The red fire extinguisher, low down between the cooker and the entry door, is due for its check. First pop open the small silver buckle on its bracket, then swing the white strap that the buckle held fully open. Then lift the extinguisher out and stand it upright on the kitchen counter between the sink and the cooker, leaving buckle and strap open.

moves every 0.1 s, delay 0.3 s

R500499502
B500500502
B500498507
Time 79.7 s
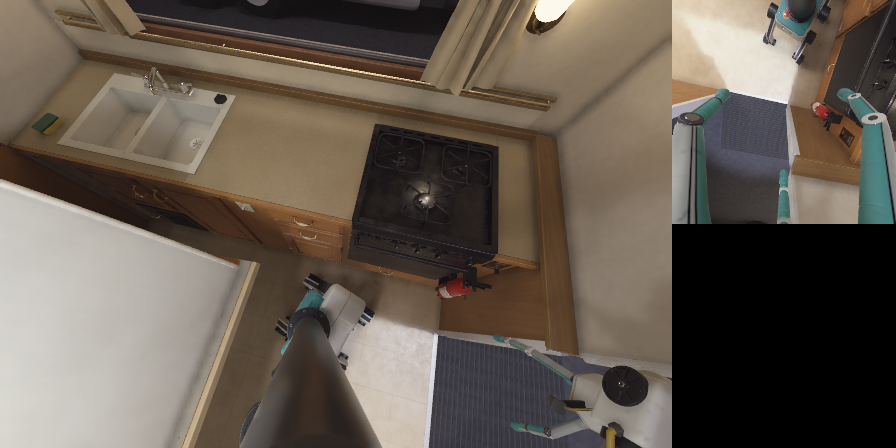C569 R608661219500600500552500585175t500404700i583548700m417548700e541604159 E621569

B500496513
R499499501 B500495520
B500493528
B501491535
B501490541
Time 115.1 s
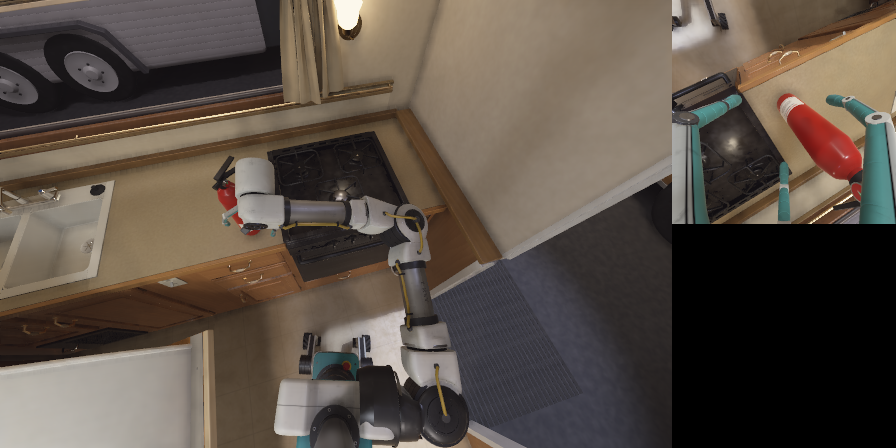C563 R440670343468592521427462557144t500422700i568539700m432540700e548640321 E502562

Re505500500
hold
R499499498
hold
hold
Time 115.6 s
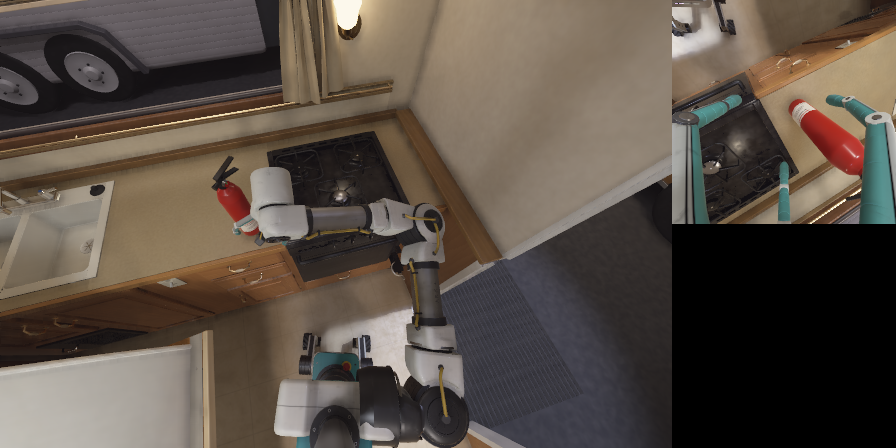C563 R447668337469593521427462557144t500422700i568539700m432540700e553639320 E502562

hold
hold
R499500498
hold
hold
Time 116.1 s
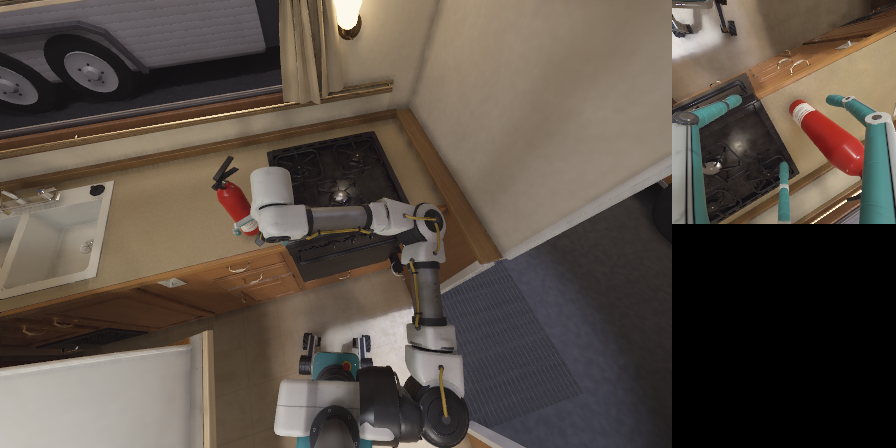C563 R447668337469593520427463557144t500422700i568539700m432540700e553639320 E502562

hold
hold
hold
hold
hold
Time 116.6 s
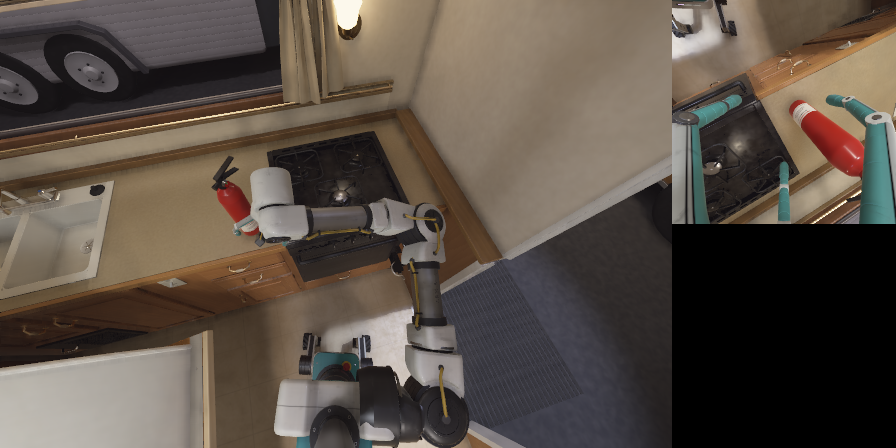C563 R447668336469593521427463557144t500422700i568539700m432540700e553639320 E502562

done
